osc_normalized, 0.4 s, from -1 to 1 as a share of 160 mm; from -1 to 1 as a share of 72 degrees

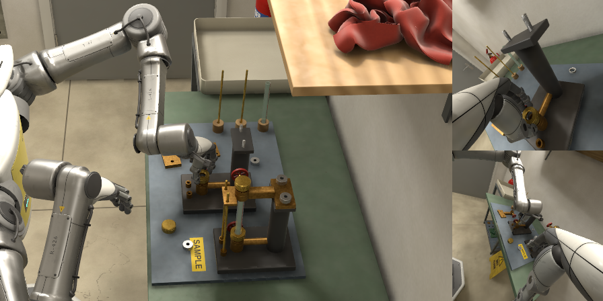R 313 -260 298, 0 0 -100, 79 61 0, 104, tips 9 -10 133, 25 112 135, 7 113 135, -11 113 131. L 583 48 99, 0 0 -100, -59 -80 0, 33, tips 14 -26 134, 26 -75 135, 7 -75 135, -11 -43 71. Base. Camera 385 -1308 1472, 14 72 -68, 99 -14 5

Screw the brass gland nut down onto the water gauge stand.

[0.000, 0.000, 0.000, 0.000, 0.000, 0.000, -1.00, 0.000, 0.000, 0.000, 0.000, 0.000, 0.000, 0.000, 0.000, 0.000, 0.000, 0.000, 0.000, 0.004, 0.001, 0.000, 0.000, -0.001, -0.232, 0.67, -0.004, -0.006, -0.005, -0.004, 0.009, -0.002, 0.000, 0.000, 0.000, 0.000, 0.000, -0.023, 0.000, 0.000, 0.000]
